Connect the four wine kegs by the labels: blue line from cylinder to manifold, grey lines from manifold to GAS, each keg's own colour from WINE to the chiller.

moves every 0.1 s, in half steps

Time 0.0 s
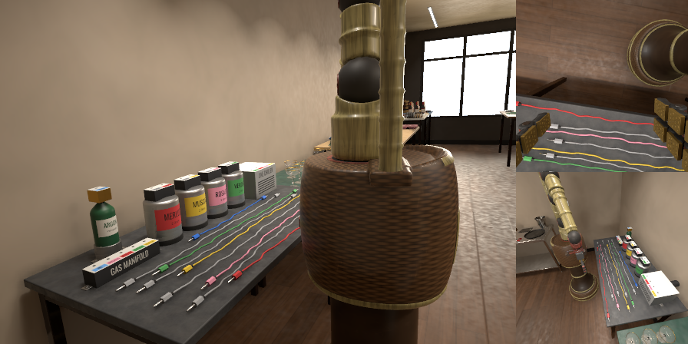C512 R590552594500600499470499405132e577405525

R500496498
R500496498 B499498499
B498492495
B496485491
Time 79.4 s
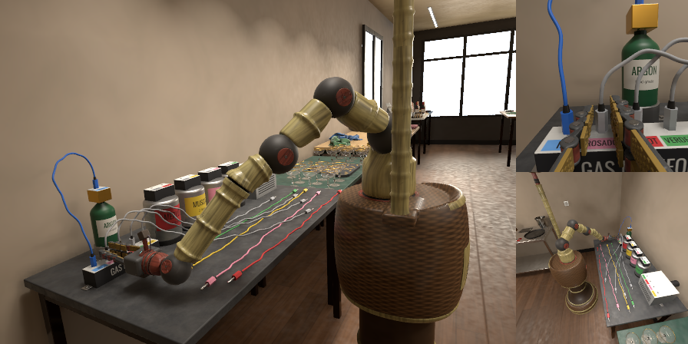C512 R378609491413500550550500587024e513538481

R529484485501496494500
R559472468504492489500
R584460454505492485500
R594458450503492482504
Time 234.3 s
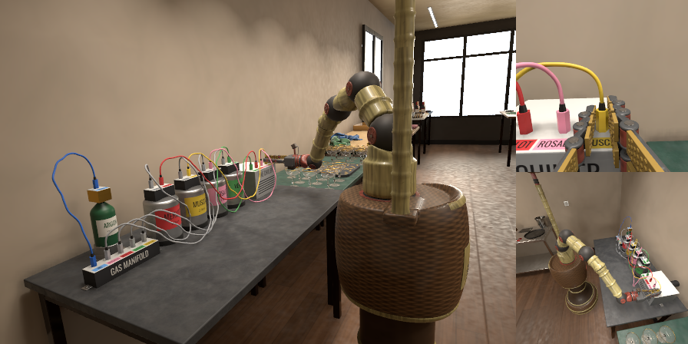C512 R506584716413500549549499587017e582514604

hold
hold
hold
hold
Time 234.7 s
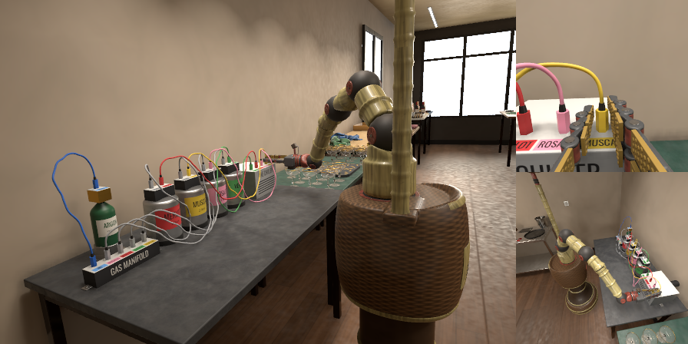C512 R506584716413500549549499587023e582515604

R528494483
R555492465e527484487
R587486449
R602478439500500500529
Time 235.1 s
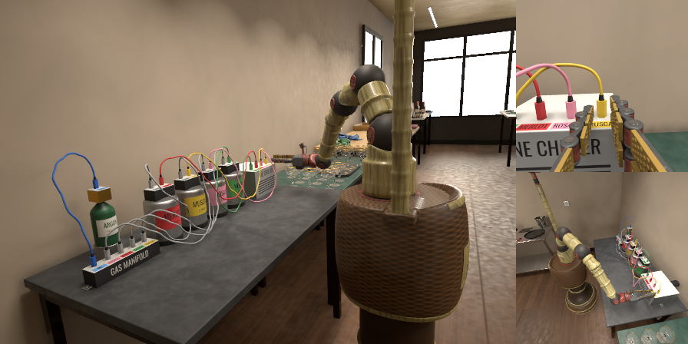C512 R520583708413500550550500587024e587509600

R611464435
R607452436
R594438444
R575434455
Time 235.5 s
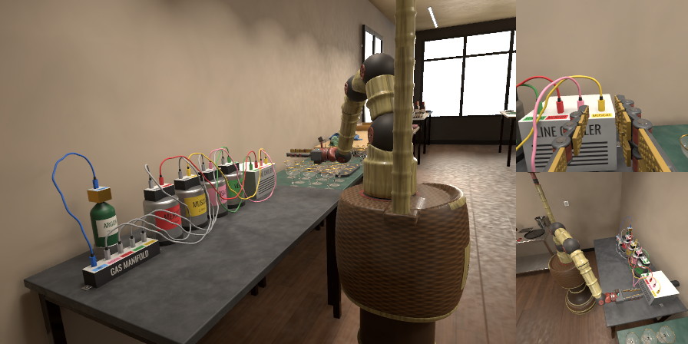C512 R541573696414500550550500586041e599496592

R555440465
R539456475
R528468483
R519476487
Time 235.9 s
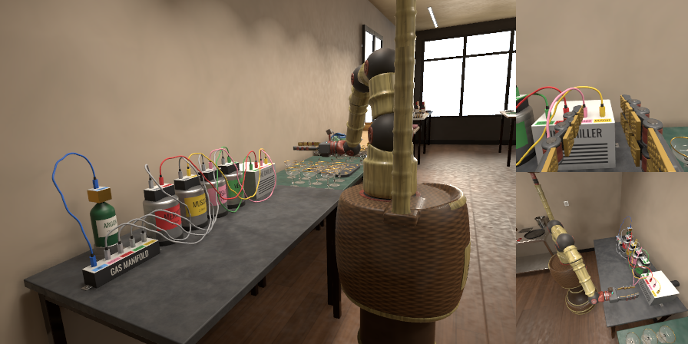C512 R549565691413501550550500587053e604487587

hold
hold
R500496498
hold
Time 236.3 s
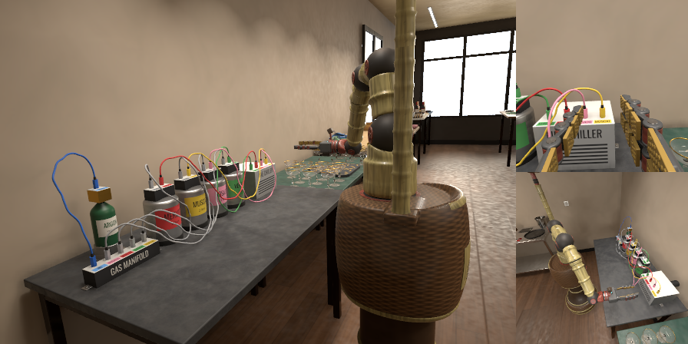C512 R550565691413500550550500587053e605486586

hold
hold
R501494494
hold
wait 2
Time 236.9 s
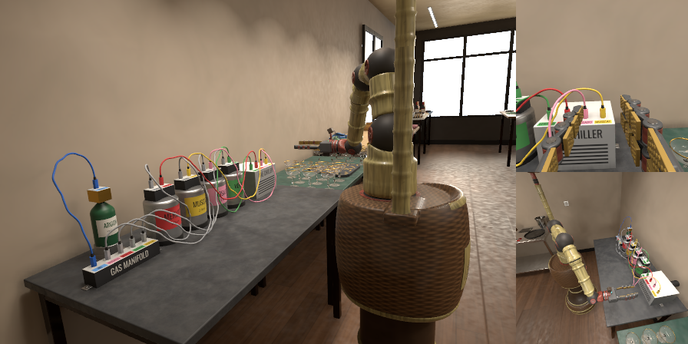C512 R550564691413500549549500587053e605486586

hold
hold
hold
hold
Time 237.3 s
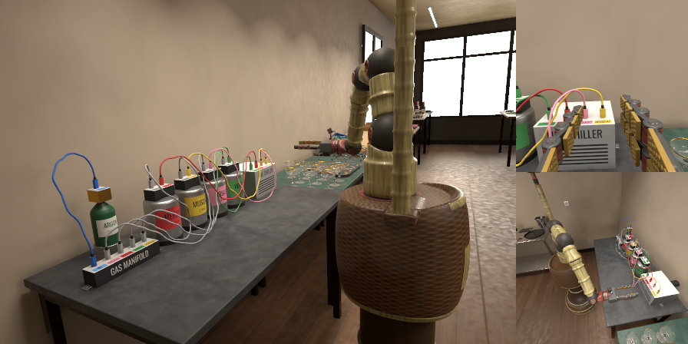C512 R550564691413500549549500587053e605486586

hold
hold
hold
hold
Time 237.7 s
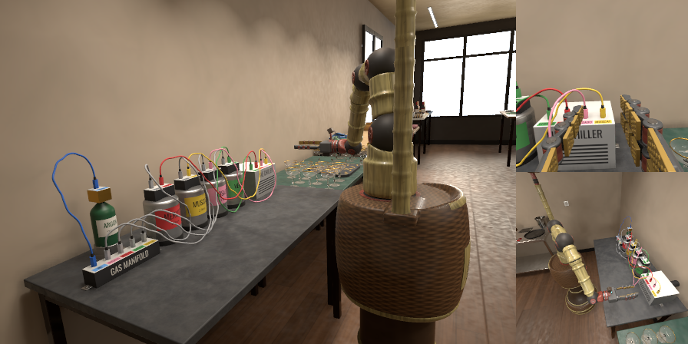C512 R550564691413500549549500587053e605486586

done
